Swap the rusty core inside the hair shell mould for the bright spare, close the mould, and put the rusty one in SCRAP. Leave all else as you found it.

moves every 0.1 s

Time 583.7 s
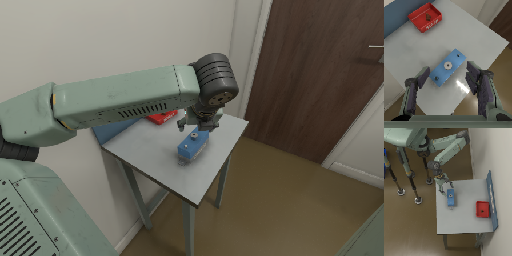C539 R502581354489583555598500519080e423546295

R505470474
R503479481
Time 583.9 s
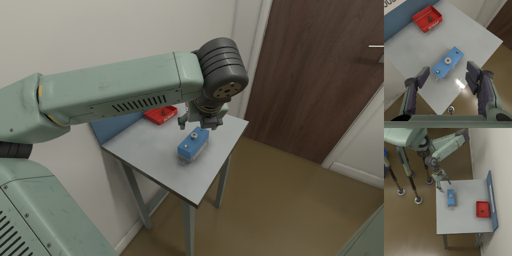C539 R503576349489583555598500519080e423542293

R502490490
hold
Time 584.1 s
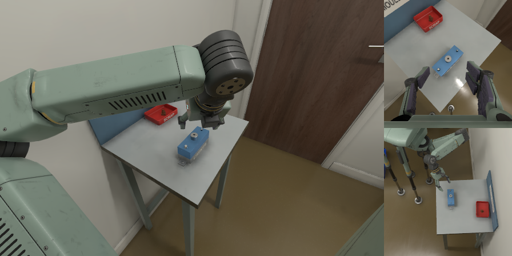C539 R503574347489583554598500519080e423541292

hold
hold
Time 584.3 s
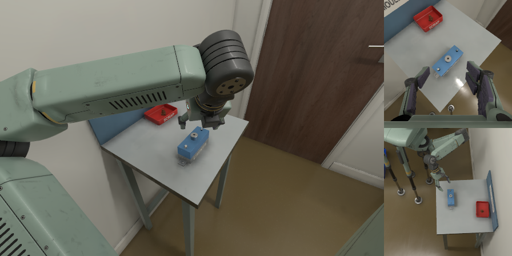C539 R503574347489583554598500519080e424541292

R500500500
hold
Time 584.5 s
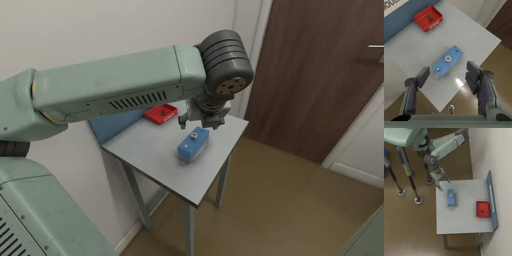C539 R503574347489583554598500519080e424541292

hold
hold
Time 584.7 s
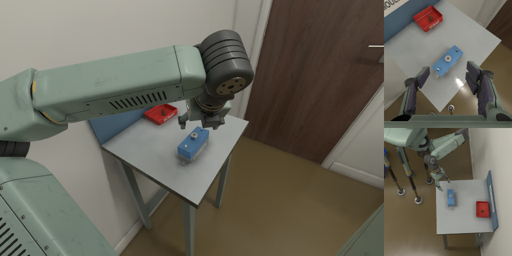C539 R503574347489583554598500519080e424541292

hold
hold
